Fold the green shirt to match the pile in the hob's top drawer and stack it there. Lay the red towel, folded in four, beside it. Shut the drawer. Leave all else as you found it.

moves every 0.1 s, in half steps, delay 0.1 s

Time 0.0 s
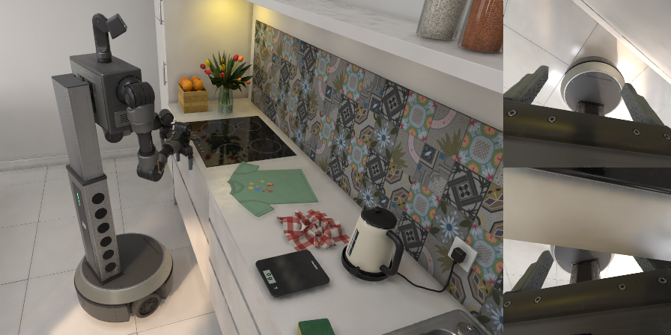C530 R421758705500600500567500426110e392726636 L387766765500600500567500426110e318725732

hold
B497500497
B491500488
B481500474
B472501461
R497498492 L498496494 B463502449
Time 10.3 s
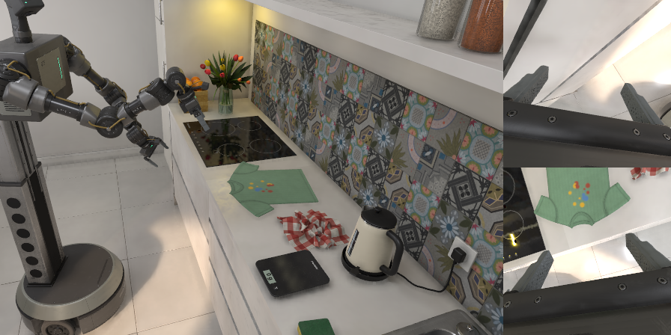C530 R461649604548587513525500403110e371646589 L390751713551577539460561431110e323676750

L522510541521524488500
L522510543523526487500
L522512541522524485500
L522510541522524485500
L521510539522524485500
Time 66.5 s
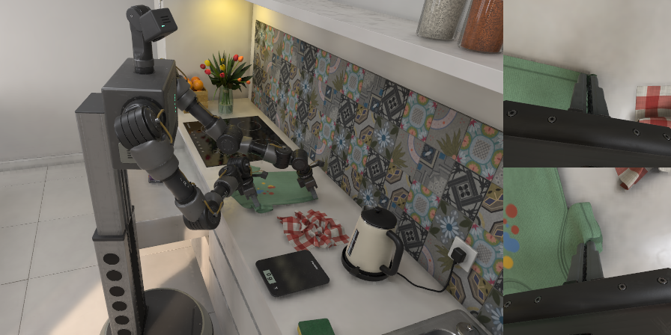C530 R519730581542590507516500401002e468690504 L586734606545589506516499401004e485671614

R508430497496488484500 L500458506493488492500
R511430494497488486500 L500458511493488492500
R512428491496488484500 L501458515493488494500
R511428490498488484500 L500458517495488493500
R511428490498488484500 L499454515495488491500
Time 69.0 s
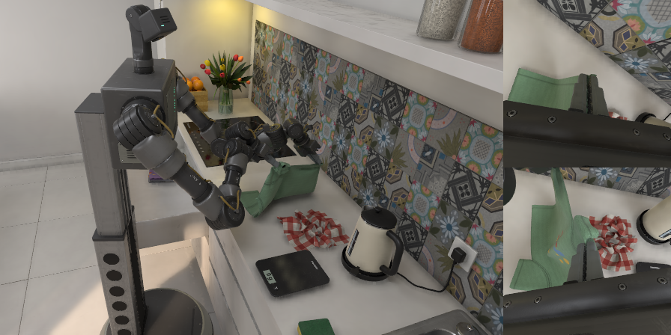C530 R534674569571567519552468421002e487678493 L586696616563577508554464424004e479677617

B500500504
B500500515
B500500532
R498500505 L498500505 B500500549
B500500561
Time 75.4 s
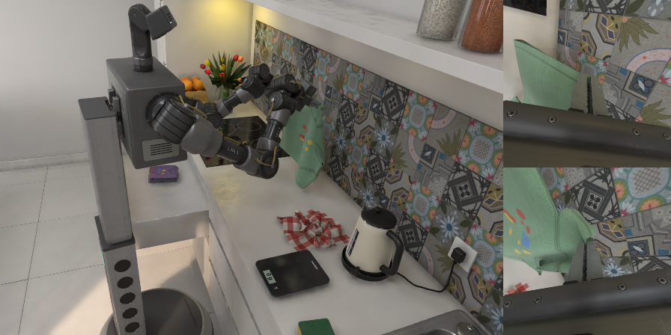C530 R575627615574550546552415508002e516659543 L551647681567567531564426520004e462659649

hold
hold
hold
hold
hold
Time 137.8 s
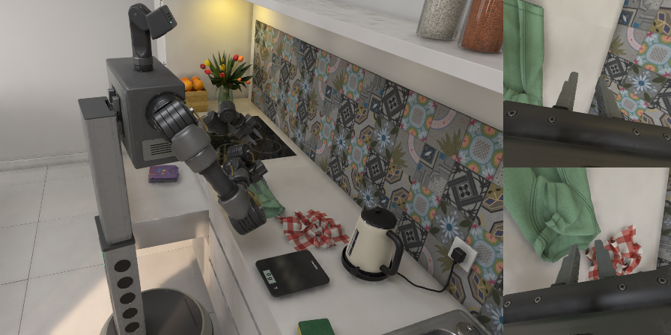C530 R524710579550585518580447528023e506681495 L518684641566572523568430524028e427681663

R500500500
hold
R496504500498500501485
R485510501499500503500e500502506
R473516501498500507500e493508509
R460524502495500510500e483514511
R455528500494500513500e470520511
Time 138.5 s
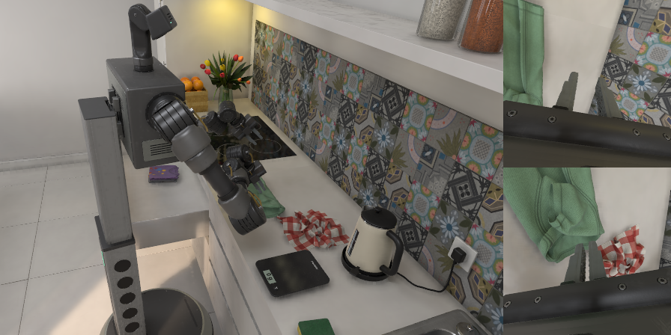C530 R522712579549586518581448529007e505682496 L518684641566572523568430524028e427681663

R454534498495500515500e463524509
R462534495495500517500e457528505
R471536491494500517500e453528505
R481532490494500517500e453526505
R488528490493500515500
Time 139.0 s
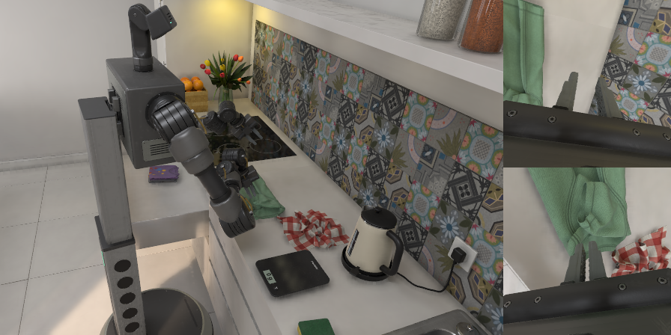C530 R512719578537592514586460531007e496688498 L518684641566572523568430524028e427681663

R491522493496500512500
R493516494497500510500
R496510495498500507500
hold
hold
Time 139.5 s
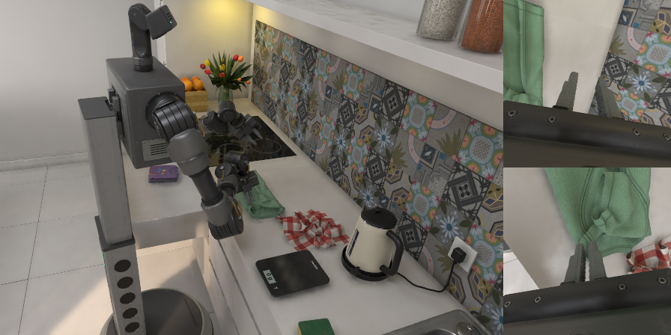C530 R510725577528596510590471532007e488692499 L518684641566572523568430524028e427681663

R500500500
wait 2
R501502497498500501500
R503506497497500503500
R504508494498500505500
R504510494498500505500
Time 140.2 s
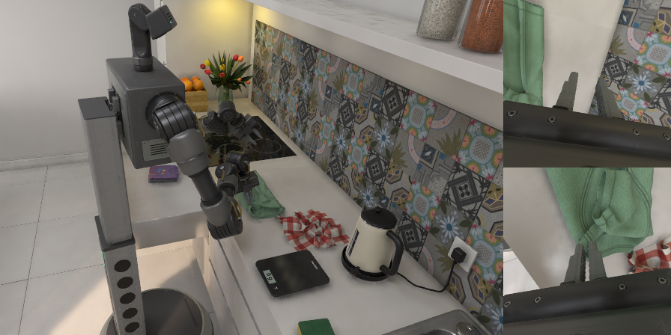C530 R510725576527596509590472533007e487692499 L518684641566572523568430524028e427681663

R504510492498500505500
R502510495
R502510495500502504500
R504510494500500504500
R504510492498500505500
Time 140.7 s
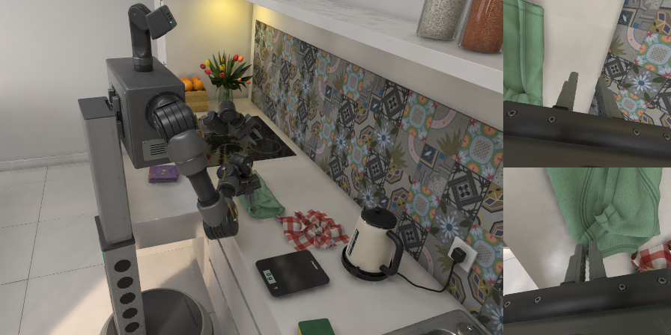C530 R511728575523597508591476533007e484694500 L518684641566572523568430524028e427681663

R504510492
R502510495499500503500
R504512494499500503500
R502512495500500504500
R504512494499500503500
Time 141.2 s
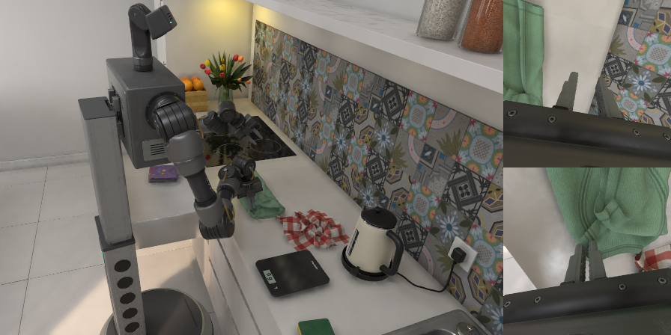C530 R512730573519598507592480533007e480695500 L518684641566572523568430524028e427681663

R502510495499500503500
R502510495499500503500
R502510495499500503500
R502512495499500503500
R502512495499502503500
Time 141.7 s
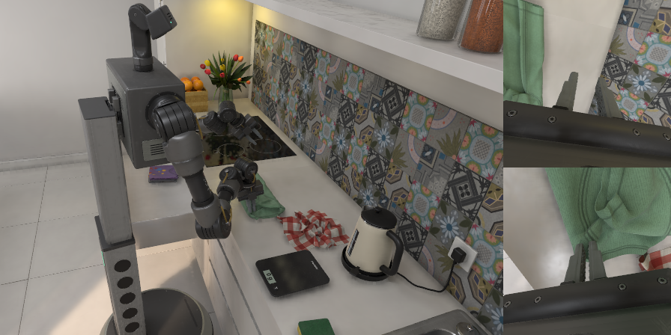C530 R513733572517598506593482534007e478696501 L518684641566572523568430524028e427681663

R502512495499500503500
R502510495499500503500
R502510495499500503500
R502510495499500503500
hold
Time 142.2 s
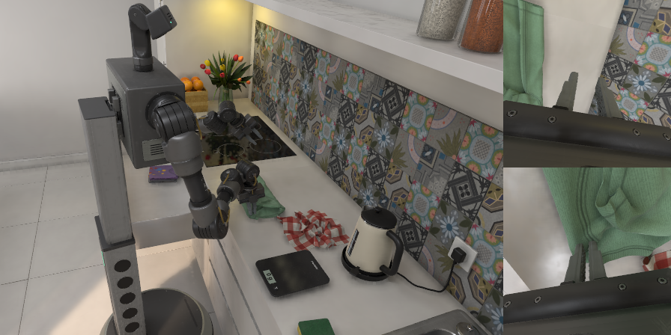C530 R514736571514599505593485533007e475697502 L518684641566572523568430524028e427681663

R500502500
hold
hold
R500500500
R500488500502500495500
R499476498503500490500
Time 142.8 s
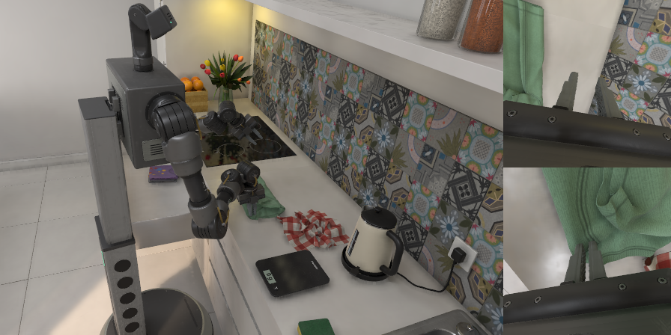C530 R514736571514599504593485533007e475697502 L518684641566572523568430524028e427681663

R501460497507500485500
R502454499508500482500
R504450505509500479500e564474466
R507452512507500478500e572468476
R511454519507500478500e572466488
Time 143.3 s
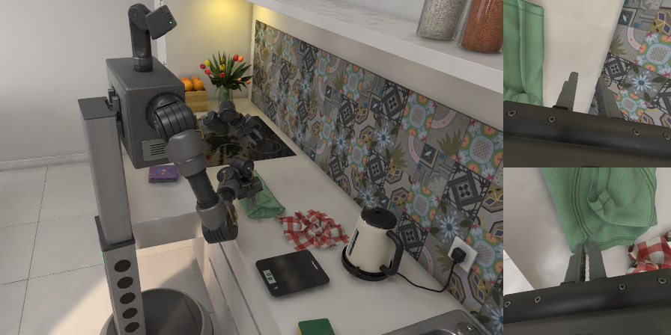C530 R514726571528595510590470532007e484694495 L518683641566572523568430524028e427681663

R514458527507500478500
R516462531508500480500
R518466532508500482500
R515474529506500487500
R512482521505500490500
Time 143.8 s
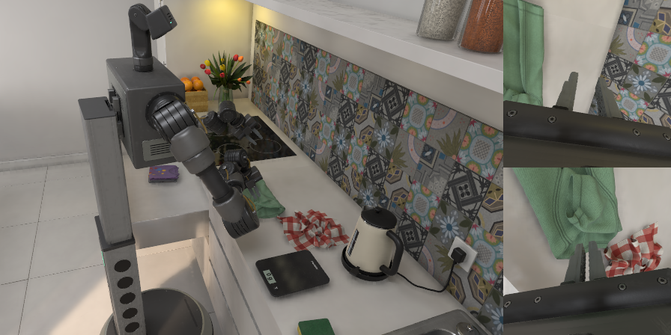C530 R518717577544588515583453530007e500685495 L518684641566572523568430524028e427681663

R507490512
R502496506
hold
hold
hold
B500500505
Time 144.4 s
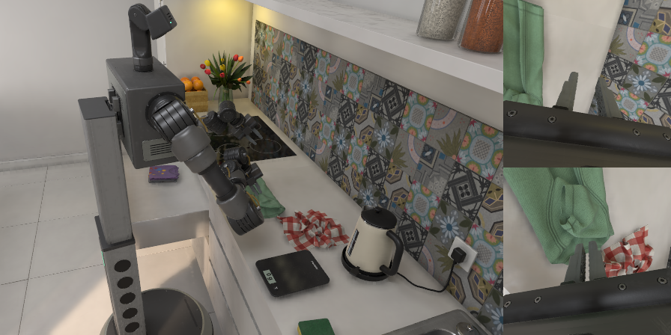C530 R519715580547587517582450529007e504683497 L518683641566572523568430524028e427681663

B500500518
B500500537
R499500503 L497500503 B500500553
R498500505 L496500506 B500500563
B500500562
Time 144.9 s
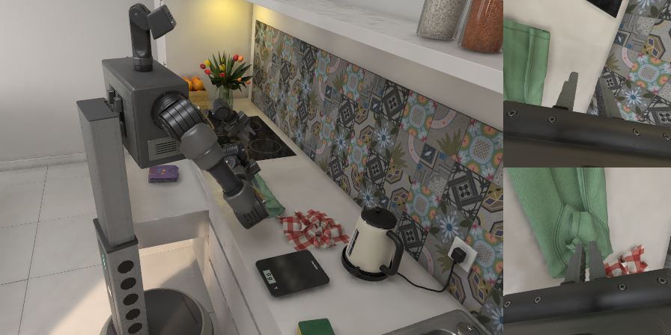C530 R515715592545587522578450538007e508683506 L508684653563572530565430532028e417681665

R498498501500498500500 B500500555
B500500540
B500500520
hold
R503502497500502500500 L505500496
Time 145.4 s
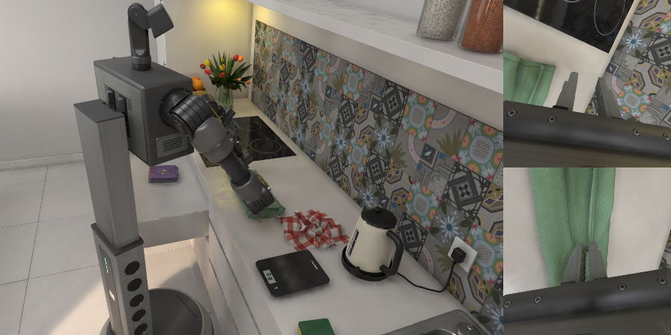C530 R508715609541587528571450549007e514683524 L491683667558572539559430541028e398681665

hold
hold
hold
hold
Re487510494
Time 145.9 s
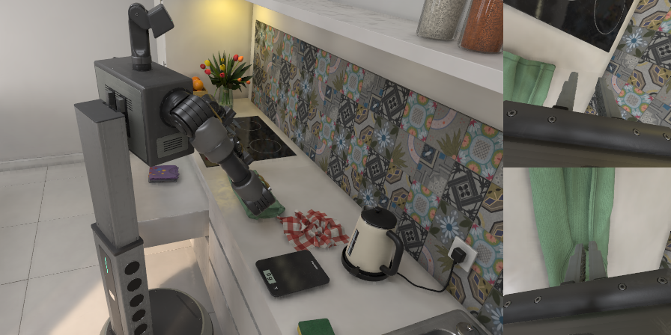C530 R509715608541587528572450549007e515683524 L492684667558572539559430540028e399681666

Re472520487
Re460528483
Re456528484
Re455526489
Re454524491
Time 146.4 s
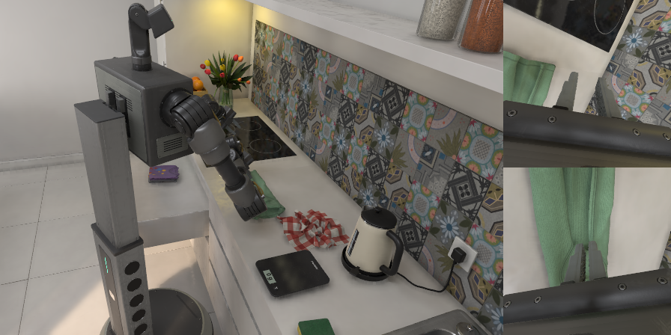C530 R509715608541587528572450549007e508688521 L492684667558572539559430540028e399681666

R501500502500502500523e458522496 L501500502501502502500
R501500508503508503500e470514507 L500502506503506503500
R502502516508514504500e486506514 L499504513508510505500
R501502525511522507500e498500522 L498506522512516510500
R501502532514526508500 L495506527516520513500
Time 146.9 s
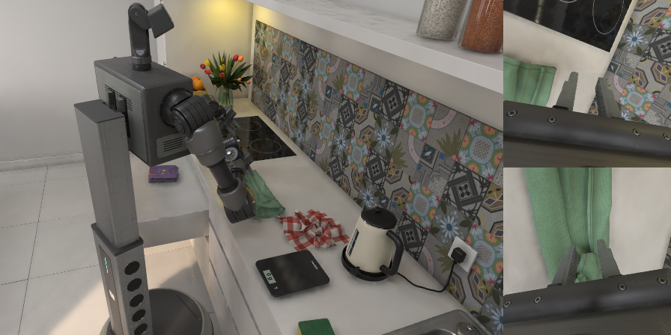C530 R509716610541587528576450542030e500692522 L492684669558572539563431535028e398682664

R500502534514530510500 L496508529516524513500
R501504532514530510500 L497508531516522513500
R499504532514530510500 L496508529516522513500
R501506532514528510500 L497506531517522513500
R499506532514528510500 L495508532518524515500
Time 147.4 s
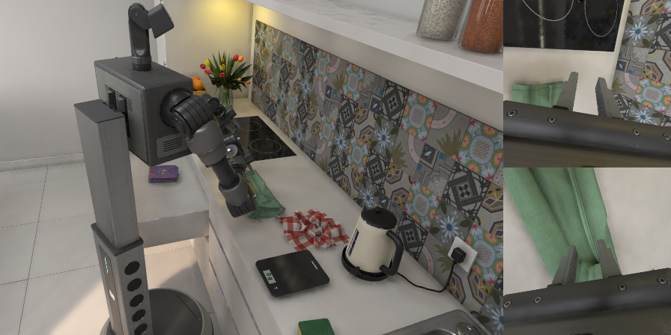C530 R509716618542587528587453516030e501691529 L491686676556574537575436513028e398688654

R498506530514528510500 L495510532516522515500
R498504530514530510500 L495508532516522515500
R498506530514530510500 L495510532516522513500
R497506531514530510500 L497508531517522513500
R498506530516530509500 L495508532517522513500
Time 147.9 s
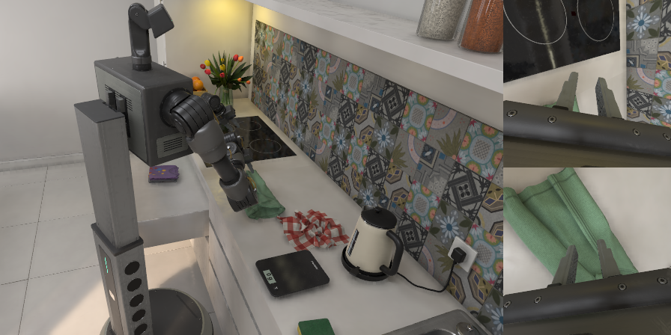C530 R509718626541587528591460489030e501689536 L490688683555575536583445489028e401690646

R498508530514530510500 L495508534516522513500
R496508529514528510500 L495508534516524513500
R496508529514528510500 L495508532516522513500
R497508527514530510500 L495508532516522513500
R495508527514530510500 L495508532514524514500
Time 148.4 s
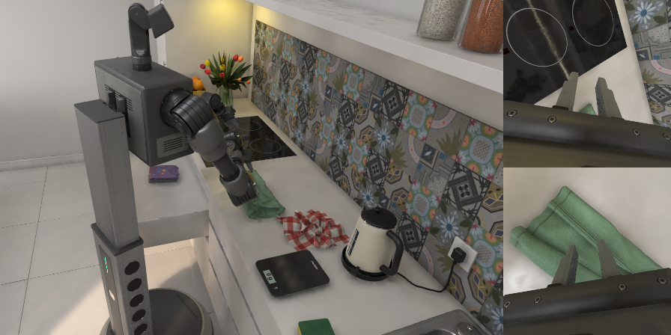C530 R508720633541587528588471462030e501688542 L489690691553577536584458467028e405691640

R495506527514530510500 L495508534512524515500
R495508527512530510500 L495508534512524515500
R494510525508530510500 L495510534512524515500
R494512524504530511500 L495510532512524515500
R492512524504532511500 L495510534512524515500
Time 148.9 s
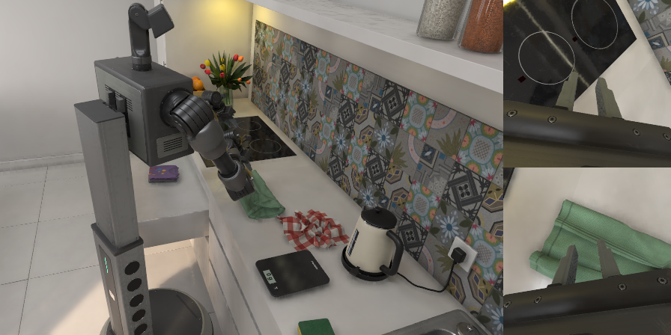C530 R507722639541588526577482439030e498686549 L488693699551579533579472446028e410690637

R492512524504532511500 L493508534514524514500
R492512524504532511500 L493510534514526514500
R492512524504532511500 L493510534512526515500
R492514524504532511500 L494510536512524515500
R491516522504530511500 L493510534512524515500
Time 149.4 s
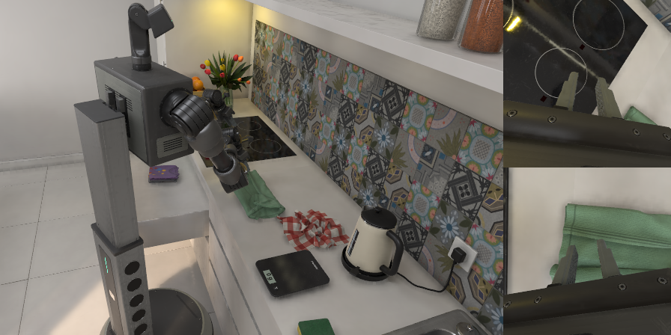C530 R505726645538591518559491419030e492685559 L487695708548582531568488428028e415687639

R491516521504530511500 L493510534512524515500
R491514521504530511500 L495508532511522513500
R492512518505526509500 L496508529510518511500
R494508513505520507500 L498506522507514508500
R495506508501512504500 L497504516505510507500
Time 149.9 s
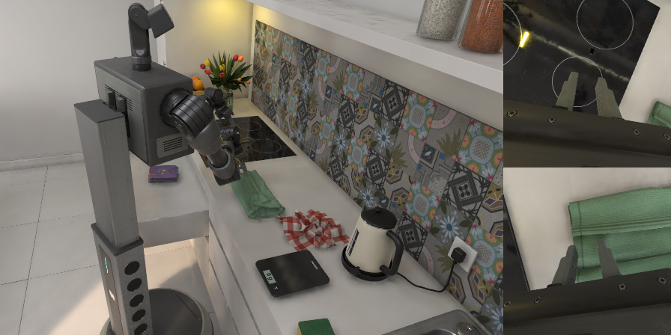C530 R503729650533594512538499407030e485682567 L485697716544584531554502416028e417684644

R498502505501506502500
hold
hold
hold
R501506497
R503512497
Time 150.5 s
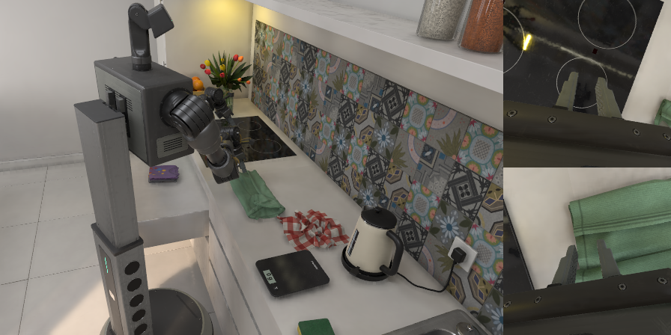C530 R503730651532594512534500406030e483681569 L485698717543585530551504414028e417684645

R504518494
R503520497 L500500500500502500500
R503524497
R501524497501500502500
R499520498
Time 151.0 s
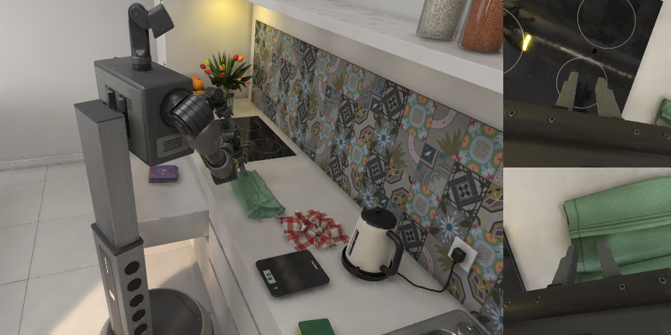C530 R504735650532594511534500406030e482682568 L485698717544585530551504414028e417684645

R498514501
R498508501
hold
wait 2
R502504499500500500490
hold
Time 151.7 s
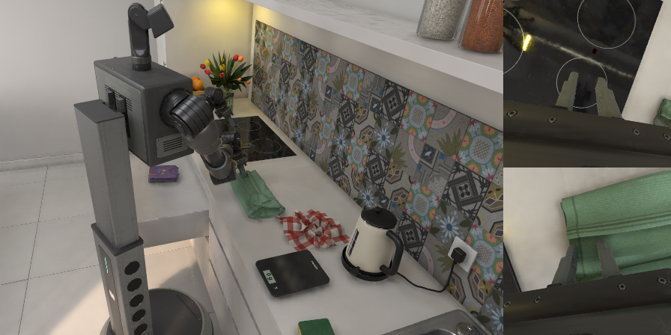C530 R503737650532594512534500406030e481683568 L485698717544585530551504414028e417684645

hold
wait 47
R500504500500500500490
hold
hold
hold
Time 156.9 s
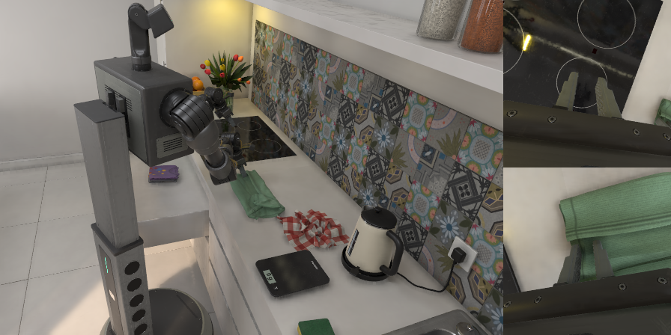C530 R503737650532594512534500406012e481683568 L485698717544585530551504414028e417684645

R500506500500500500497
hold
hold
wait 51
Re505502496
Re514502491
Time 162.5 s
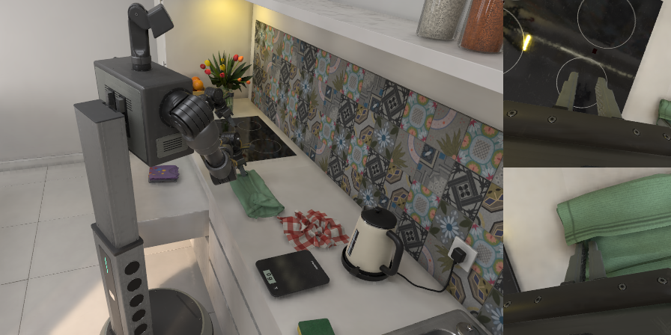C530 R503737650532594512534500406006e481683568 L485698717544585530551504414028e417684645

hold
Re518500491
Re519498493
R502504499e522496496
Re517494500
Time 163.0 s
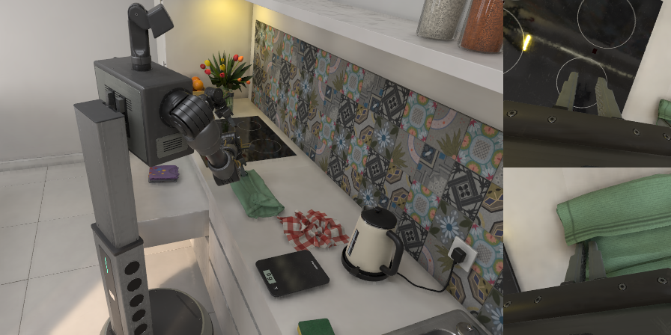C530 R503737650533594512534500406006e485682566 L485698717544585530551504414028e417684645

Re516492503
Re517488506
R502504499501500502495e517486511
R501500497503502501500e514492503
R501492497506502500500e510502492
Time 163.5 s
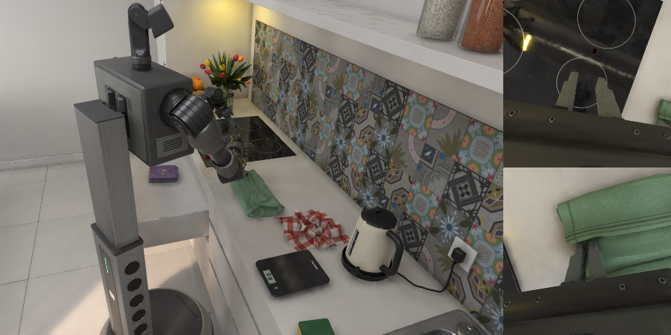C530 R503737650533594512534500406006e489680568 L485698717544585530551504414028e417684645

R500482494510500498500e509512478 L500500500
R499470492515500499500
R500464489518502498500
R500464487520502497500
R501468485518500498500
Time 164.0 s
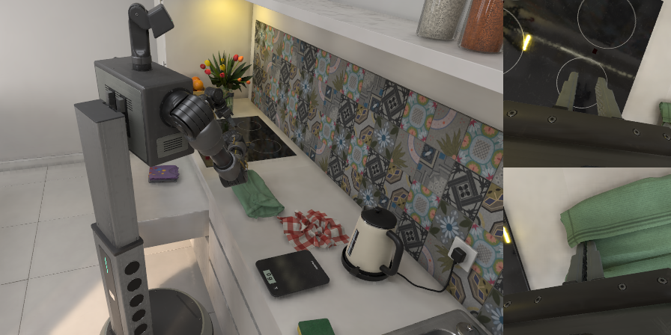C530 R503731649534592520533508406003e492683562 L485698717544585530551504414028e417684645

R503470484519500499500
R506472481518502502500
R508470476520502503500
R509470471518500504500
R510472469518500504500
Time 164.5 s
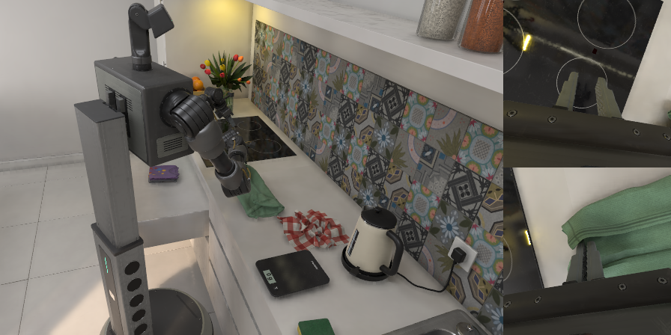C530 R504724645534588534532523408003e495687551 L485698717544585530551504414028e417684645

R512476468518502504500
R512476468520502503500
R513478465520502503500
R514480463518500504500
R515482460518500504500
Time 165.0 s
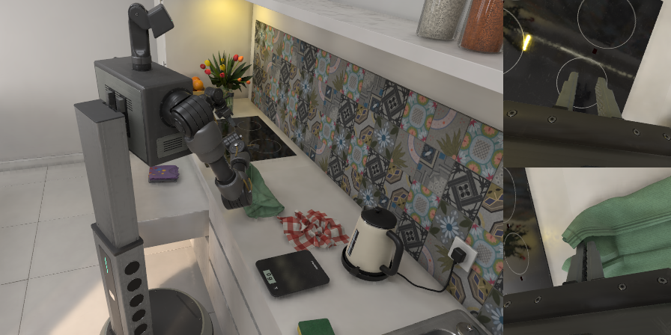C530 R507718637532582548531539413003e496691537 L485698717544585530551504414028e417684645

R513482459517500506500
R514482458518500508500e467520446
R516484456516498509500
R517486453515498507500
R516488451515500507500e455514459
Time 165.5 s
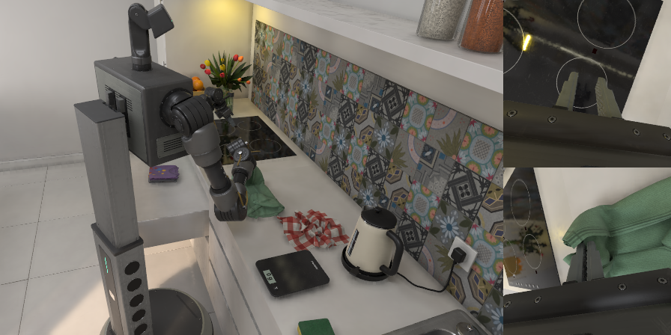C530 R510713627527576559529553420003e490696524 L485698717544585530551504414028e417684645

R518488451515500507500
R518490451515500507500
R518494451515498507500
R516496451514498508500
R518498451514496508500
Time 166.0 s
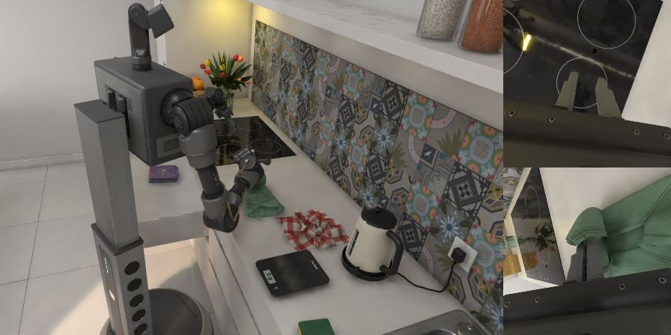C530 R514711615522569569526564428003e484698512 L485698717544585530551504414028e417684645

R516502451512496510500
R516506451512494508500
R516508451510494509500
R518512451510494509500
R519512453510496509500
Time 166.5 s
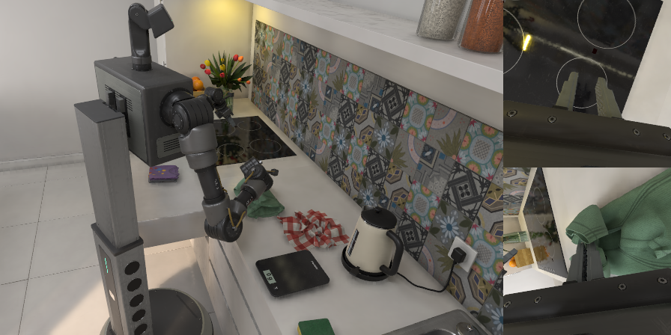C530 R518711603514563576523573435003e487695497 L485698717544585530551504414028e417684645

R516514451510496509500
R515514454509496507500
R515518454509494507500
R515522454507494506500
R517524453505494507500
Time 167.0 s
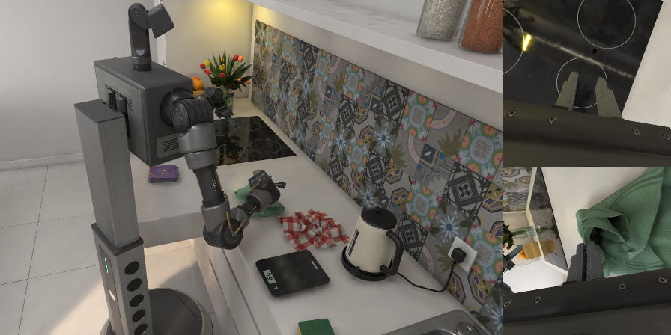C530 R522715592507558581520579442003e486691484 L485698717544585530551504414028e417684645

R516528456503494508500
R514528458502494506500
R510530464502494506500
R509524471501496504500
R507518478501496504500
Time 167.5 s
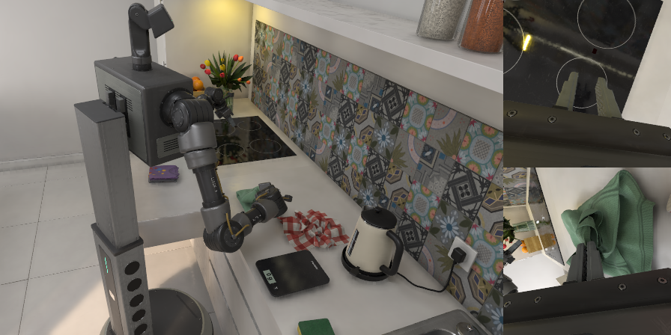C530 R526721581500556583519582445003e487687476 L485698717544585530551504414028e417684645

R505512485
hold
hold
hold
hold
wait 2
